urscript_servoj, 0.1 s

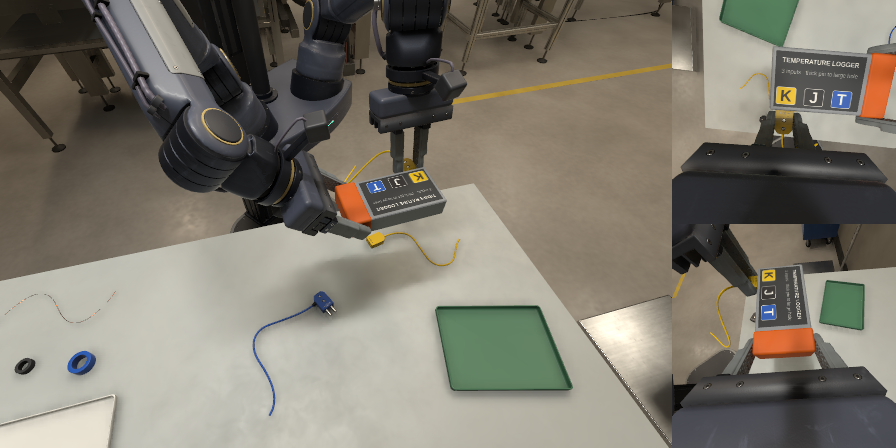R joints 21 20 -4 90 34 61 81, 520 -298 211, 38 61 -69, 83 -55 -3, 79. L joints -27 64 40 49 126 -82 23, 541 -171 220, 21 -12 -97, -58 -82 -2, 24. Torso joints 476. Camera 705 -552 575, -40 47 -79, 78 63 -2
servoj([0.3741, 0.3463, -0.0681, 1.5721, 0.5889, 1.0665, 1.4051]) # right
rq_move(72) # right
servoj([-0.4777, 1.1098, 0.7045, 0.8566, 2.2044, -1.4265, 0.4064]) # left
rq_move(200) # left
set_torso([0.476])

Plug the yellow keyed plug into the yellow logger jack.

servoj([0.3752, 0.3604, -0.0561, 1.5605, 0.5824, 1.1158, 1.3735]) # right
rq_move(96) # right
servoj([-0.4721, 1.1043, 0.7078, 0.8755, 2.1983, -1.3945, 0.4113]) # left
rq_move(252) # left
